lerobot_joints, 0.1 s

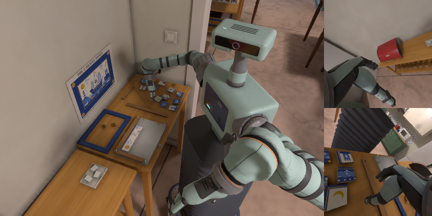R joints -25 61 17 89 134 -103 -70, 210 -512 82, 0 0 -100, 17 98 0, 54, tips 13 6 105, 18 72 106, 4 72 106. L joints -19 114 61 95 140 -106 55, 377 414 575, 0 0 -100, -100 0 0, 81, tips 13 10 103, 18 -89 104, 3 -90 105. Torso joints 333. Base. Camera 511 601 1092, -23 -68 -70, -95 31 0
{"right_j1.pos": -24.8, "right_j2.pos": 60.7, "right_j3.pos": 17.4, "right_j4.pos": 89.3, "right_j5.pos": 134.1, "right_j6.pos": -102.7, "right_j7.pos": -69.8, "right_grip.pos": 67, "right_thumb_x.pos": 12.8, "right_thumb_y.pos": 6.1, "right_thumb_z.pos": 104.8, "right_index_x.pos": 18.0, "right_index_y.pos": 72.3, "right_index_z.pos": 105.8, "right_middle_x.pos": 3.5, "right_middle_y.pos": 72.4, "right_middle_z.pos": 105.5, "left_j1.pos": -19.3, "left_j2.pos": 114.0, "left_j3.pos": 60.6, "left_j4.pos": 95.0, "left_j5.pos": 139.9, "left_j6.pos": -105.9, "left_j7.pos": 55.3, "left_grip.pos": 100, "left_thumb_x.pos": 12.7, "left_thumb_y.pos": 10.4, "left_thumb_z.pos": 103.3, "left_index_x.pos": 17.8, "left_index_y.pos": -89.1, "left_index_z.pos": 104.3, "left_middle_x.pos": 3.4, "left_middle_y.pos": -89.6, "left_middle_z.pos": 105.2, "t1.pos": 332.8, "forward.pos": 0.0, "left.pos": 0.0, "turn_left.pos": 0.0}

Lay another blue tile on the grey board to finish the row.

{"right_j1.pos": -26.3, "right_j2.pos": 59.9, "right_j3.pos": 18.9, "right_j4.pos": 89.4, "right_j5.pos": 133.3, "right_j6.pos": -100.9, "right_j7.pos": -69.0, "right_grip.pos": 68, "right_thumb_x.pos": 12.9, "right_thumb_y.pos": 5.3, "right_thumb_z.pos": 104.8, "right_index_x.pos": 18.0, "right_index_y.pos": 72.8, "right_index_z.pos": 105.8, "right_middle_x.pos": 3.6, "right_middle_y.pos": 72.8, "right_middle_z.pos": 105.6, "left_j1.pos": -19.3, "left_j2.pos": 113.9, "left_j3.pos": 60.7, "left_j4.pos": 95.1, "left_j5.pos": 139.9, "left_j6.pos": -106.0, "left_j7.pos": 55.4, "left_grip.pos": 100, "left_thumb_x.pos": 12.7, "left_thumb_y.pos": 10.4, "left_thumb_z.pos": 103.3, "left_index_x.pos": 17.8, "left_index_y.pos": -89.1, "left_index_z.pos": 104.2, "left_middle_x.pos": 3.4, "left_middle_y.pos": -89.6, "left_middle_z.pos": 105.2, "t1.pos": 332.8, "forward.pos": -0.1, "left.pos": 0.0, "turn_left.pos": 0.0}
